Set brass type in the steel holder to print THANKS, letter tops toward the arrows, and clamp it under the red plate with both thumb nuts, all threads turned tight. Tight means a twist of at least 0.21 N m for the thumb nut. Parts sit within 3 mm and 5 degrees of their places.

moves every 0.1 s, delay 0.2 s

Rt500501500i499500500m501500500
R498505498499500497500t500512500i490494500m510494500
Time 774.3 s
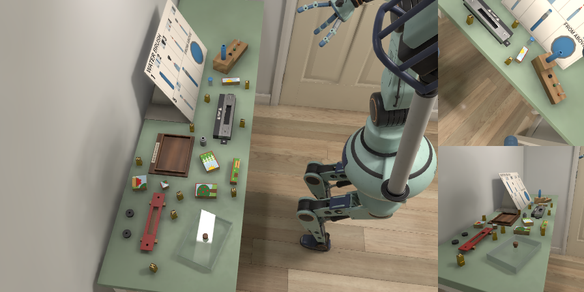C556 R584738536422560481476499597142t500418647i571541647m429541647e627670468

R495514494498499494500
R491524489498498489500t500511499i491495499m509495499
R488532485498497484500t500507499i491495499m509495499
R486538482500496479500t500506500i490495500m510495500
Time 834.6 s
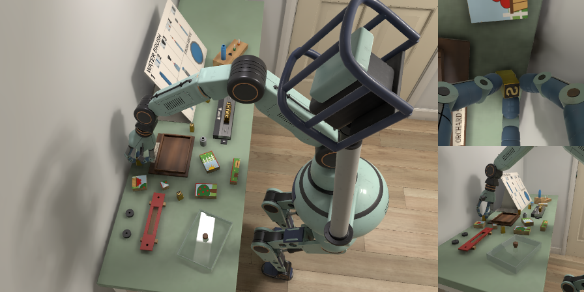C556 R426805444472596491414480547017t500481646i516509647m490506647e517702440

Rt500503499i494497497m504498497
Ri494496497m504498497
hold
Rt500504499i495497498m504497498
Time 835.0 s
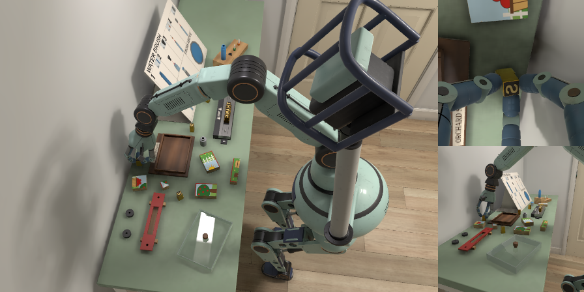C556 R426805444473596491414480547013t500481646i514508646m492505646e517702440

Rt500505498i494496497m505497497
hold
Rt500505498i494496497m506497497
R500498500
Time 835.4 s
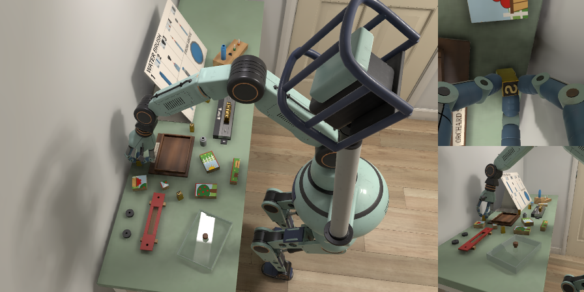C556 R426805444473596491414480547012t500482646i513508646m493504645e517702440

R500490500t500506498i493496497
R501481501501498500500
R507472503505490501500i493495497
R514466506510481503500t500506497i493494496m506496496
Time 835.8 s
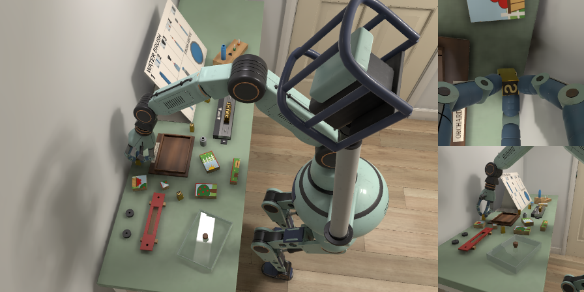C556 R426801445473596491414479546011t500483646i513508646m493504645e519700439

R523468510514475506500t500507496i492494495m507496495
R530474514517471508500m508496495
R533480516519470507500m507496496
R535484516520470506500i493494496
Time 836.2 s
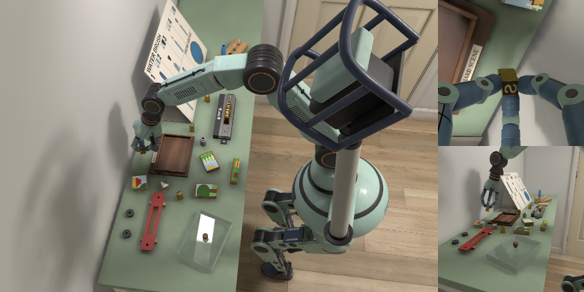C556 R435788449466594499406466509010t500483646i512508645m494503645e532688438

R535489516519468503500
R536491517519466500500
R535492518519465497500
R535494518519465495500
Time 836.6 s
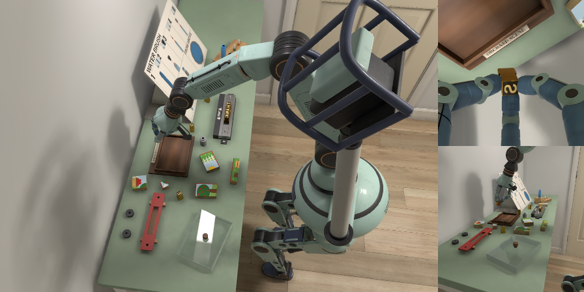C556 R451783456458591508418466455010t500482645i512507645m494503645e547678437

R535496517518465494500
R535497518518465493500
R535498518518465493500
R535500517518464493500
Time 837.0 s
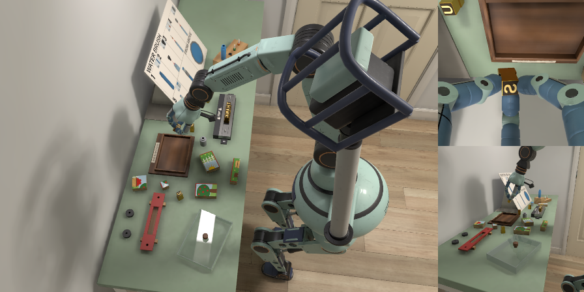C556 R466781464460591511452490413010t500483645i512507645m494503645e558674436

R536502517517464492500
R536503518516465491500
R533504518513468488500
R530505516510471483500
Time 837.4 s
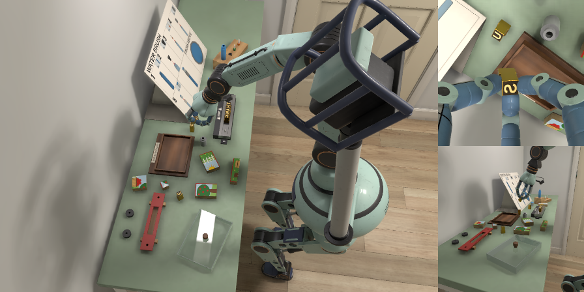C556 R482781471464592514504516401010t500483645i512507645m494503645e567671434

R526506514506475480500
R521507512502479478500
R519508512499481477500
R518509511498482477500t500508497i493493496m506497497
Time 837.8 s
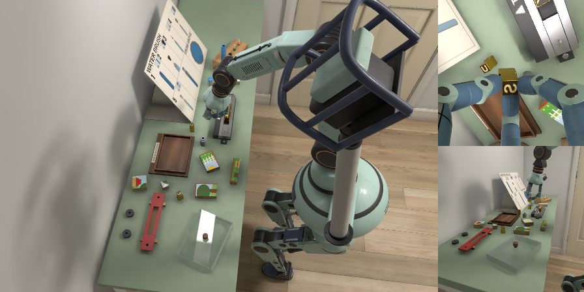C556 R494784477484598512545518413010t500483645i512507645m494503645e565672436

R517511510497484478500
R516514509496485480500
R513519508495485484500
R510521506496486488500
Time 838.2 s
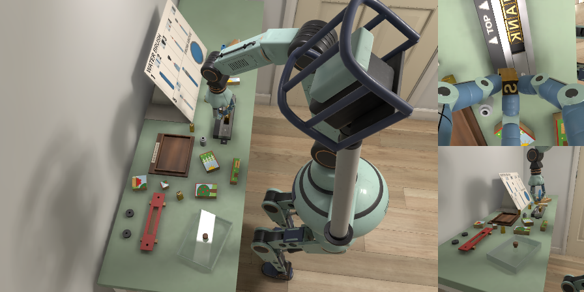C556 R503789481514599506568495427010t500483646i513507646m494503645e554676442

R505519503498492493500
R501515501
R500508500
hold
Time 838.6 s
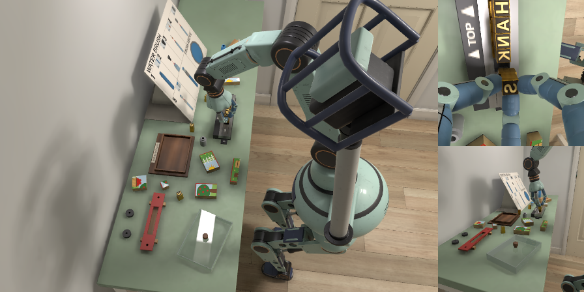C556 R506797483525597505576484437010t500483646i513507646m494503645e547680446

hold
hold
R500501500500498502500
R501502502501497504500
R502502504502496506500
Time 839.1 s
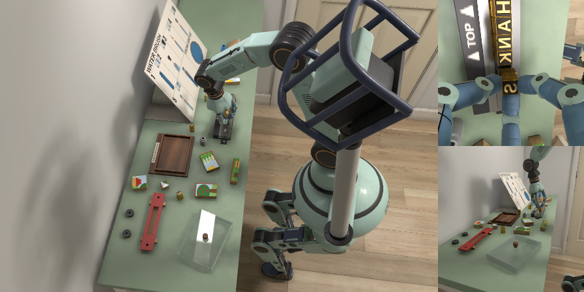C556 R506798483524597505576484437010t500483646i513507646m494503645e547680446

R502503504502496506500
R501504501
R500505500
R500506500
